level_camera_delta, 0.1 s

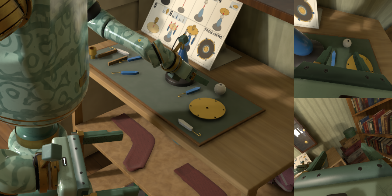R -18 572 635, 95 7 29, 27 25 -93, 110. L 213 844 1385, 73 59 34, 45 -6 -89, 68. Base. Camera 1656, 2 56 83, 100 -4 0

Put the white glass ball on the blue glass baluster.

R500500500 L531519499507510500500 B500500500
